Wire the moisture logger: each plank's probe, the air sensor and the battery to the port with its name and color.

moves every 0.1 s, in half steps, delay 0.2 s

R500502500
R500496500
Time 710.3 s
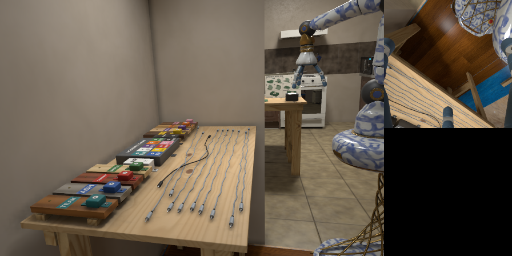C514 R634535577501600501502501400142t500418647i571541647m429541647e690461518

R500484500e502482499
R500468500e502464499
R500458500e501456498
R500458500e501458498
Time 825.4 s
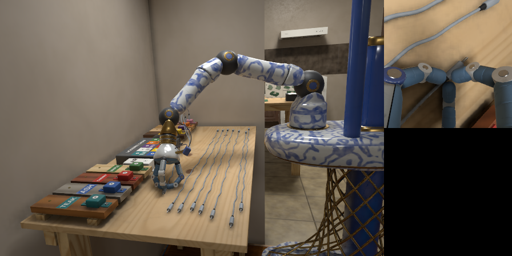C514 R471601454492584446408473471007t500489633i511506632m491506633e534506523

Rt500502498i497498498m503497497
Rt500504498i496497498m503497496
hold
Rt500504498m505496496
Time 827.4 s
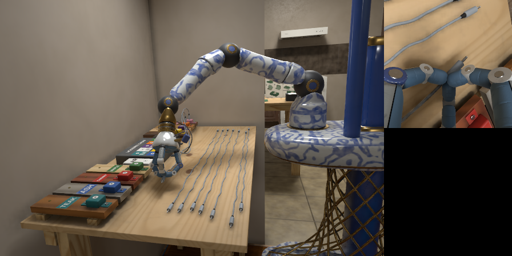C514 R471590454492584446408473471003t500490632i507504629m492506633e536499523

R489438556
R483442573
R479450587t500504498i498499500m505495496
R476460600t500505497m506495495
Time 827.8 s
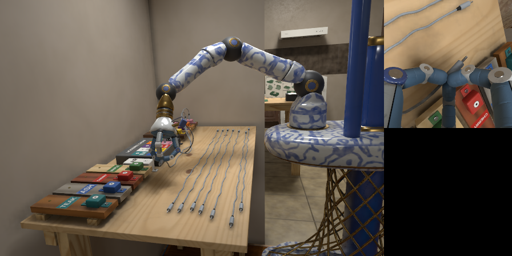C514 R469578464492584446408472471003t500490632i507504629m492506633e539493528

R476468608i498499499
R476474605505498501500i498499499m507495495
R477476595513494502500
R480478584520492502500
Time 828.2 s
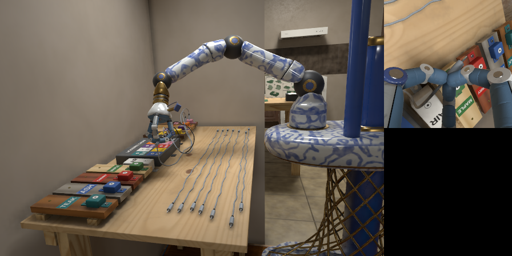C514 R464569486492584446408473471002t500490632i506503629m492506633e543491538

R482484576525492504500
R483486569531490505500
R484486563538488505500
R486488559541488506500
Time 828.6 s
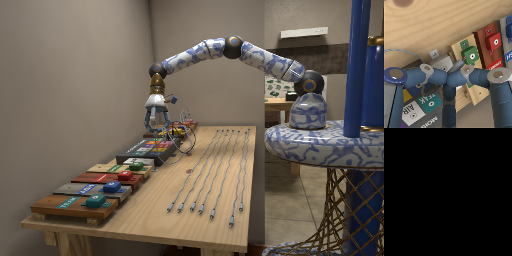C514 R459565505493591460411476462002t500490632i506503629m492506633e543491540

R488490554543486505500
R489494551545486506500
R488494549546486507500
R489494548548484506500
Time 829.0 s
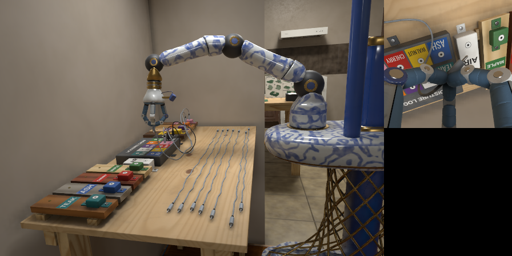C514 R456562519492599487416486447002t500490632i506503629m493506633e542490534

R489494548548484506500
R488494547549484508500
R490494546549484508500
R490494546549484508500
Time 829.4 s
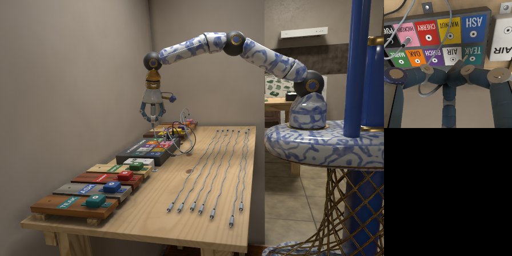C514 R454560531487597520423503436002t500491632i506503629m493506633e542488527

R488498547548486506500
R488504547544486507500
R490510546541486506500
R491516543536488506500
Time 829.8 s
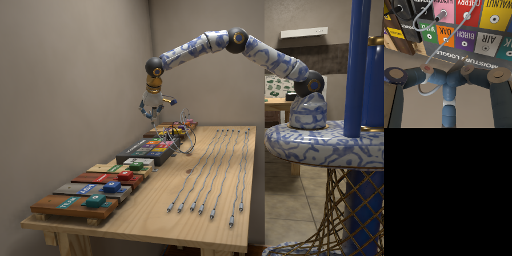C514 R451558543477582553431525432002t500491632i506503629m493506633e543486518

R489526539529490506500
R488542538518494503500
R485554534511496503500
R486558532505498501500i498499500m505495496
